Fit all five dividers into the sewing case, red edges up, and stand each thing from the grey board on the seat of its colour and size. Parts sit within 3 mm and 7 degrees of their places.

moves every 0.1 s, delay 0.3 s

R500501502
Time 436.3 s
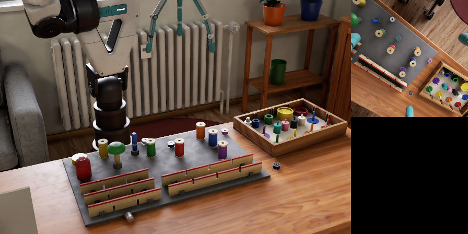C528 R504596540500600500587500550175t500404700i583548700m417548700e417515536

hold
R501501502
Re495502491
Re495498491
R501501502e495495491
Re496494490
R501502501e496493490
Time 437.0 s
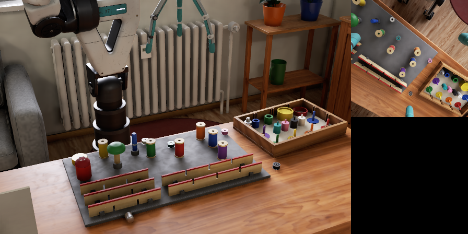C528 R504596540500600500587500550175t500404700i583548700m417548700e417514536

Re496491489
Re497490489
Re497489489
Re497489489
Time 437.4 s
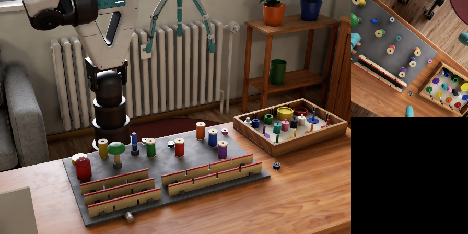C528 R504596540500600500587500550175t500404700i583548700m417548700e418510536

Re497489489
Re498489489
Re498489489
Re498489488
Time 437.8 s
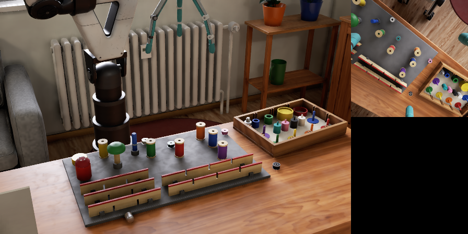C528 R504596540500600500587500550175t500404700i583548700m417548700e419504535

Re498489488
R501500502e498489488
Re498489488
Re499489488
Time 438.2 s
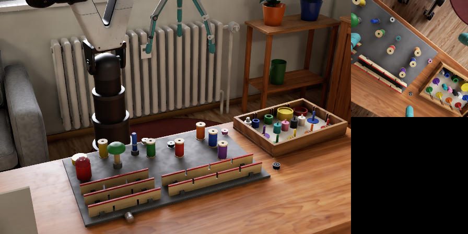C528 R504597540500600500587500550175t500404700i583548700m417548700e421498535

R500500502e498491488
Re497494488
Re496497489
R501499502
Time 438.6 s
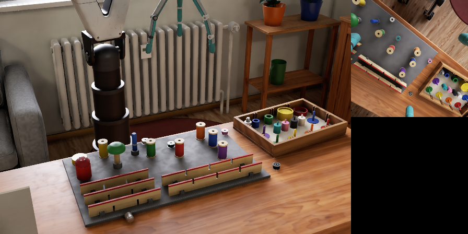C528 R504596540500600500587500550175t500404700i583548700m417548700e423492533

Re494502491
hold
hold
hold
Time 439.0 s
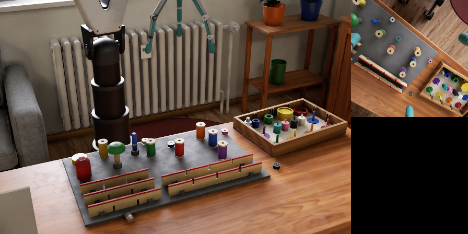C528 R504596540500600500587500550175t500404700i583548700m417548700e424488533

hold
B500503500
B502512500
B504524500
B505536499
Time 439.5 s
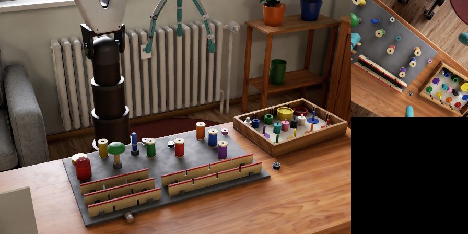C528 R504596540500600500587500550175t500404700i583548700m417548700e424488532

B506547499
B507555499
B508561499
B509564499
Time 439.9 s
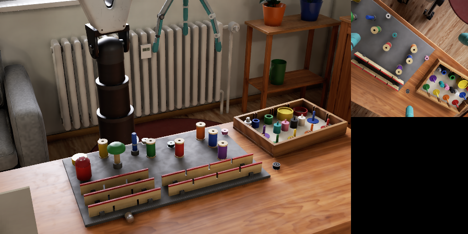C528 R511596542500600501587499550175t500404700i583548700m417548700e434488536

B509565500
B509563500
B509560499
B508555499
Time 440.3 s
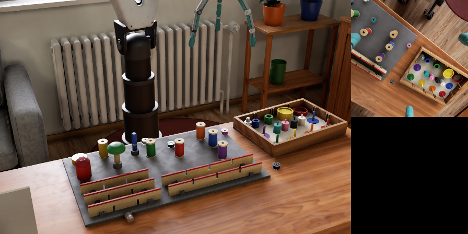C528 R537596554500600500587500550175t500404700i583548700m417548700e458488547

B506548499
B505538500
B504527500
B502516500
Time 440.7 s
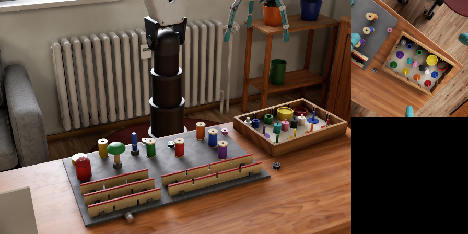C528 R561596563500600500587500549175t500404700i583548700m417548700e480488555

hold
hold
hold
hold
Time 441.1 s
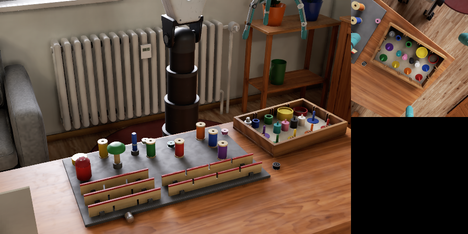C528 R573596568500600500587500549175t500404700i583548700m417548700e490488560

hold
hold
hold
hold
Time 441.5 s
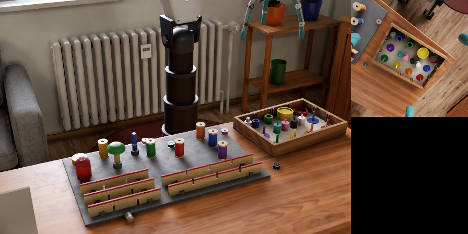C528 R570596566500600500587499549175t500404700i583548700m417548700e490488560

hold
hold
R500501502
hold
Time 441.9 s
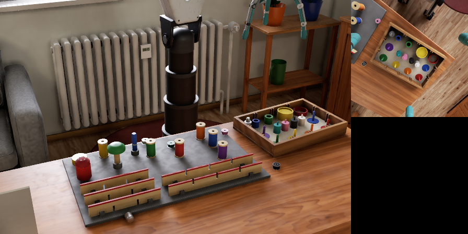C528 R572596568500600500587500549175t500404700i583548700m417548700e492488560

R503502503501498499500
R506503503502497498500
R510505504503494496500e493511487
R513506505503492495500e494513487
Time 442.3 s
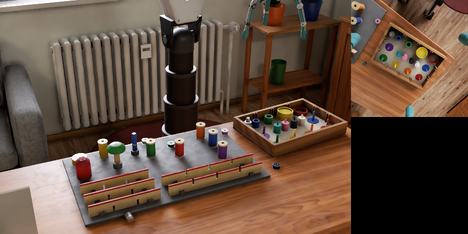C528 R572596567500600500587500549175t500404700i583548700m417548700e492488560

R516507507505490493500e494515485
R520508511506489492500e493520481
R522508515509487490500e492523478
R524508521512486488500e491528475
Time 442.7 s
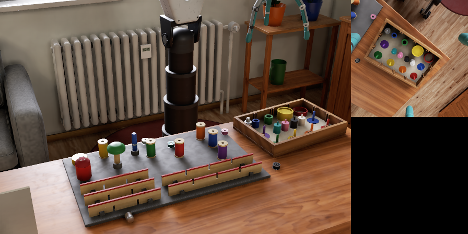C528 R574597568503600503584496553175t500404700i583548700m417548700e492489559

R525506529515485486500e488532472
R525503537519486484500e486538469
R526497543523487482500e484544467
R527490545526488479500e480550466
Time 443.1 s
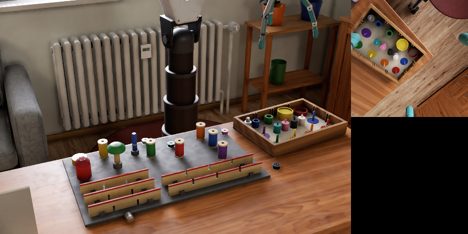C528 R583600574513598515573480566175t500404700i583548700m417548700e492495555

R527483541527490477500e477556465
R528477534527494474500e474561466
R528473522527498473500e471566468
R528473509526502471500e469568472
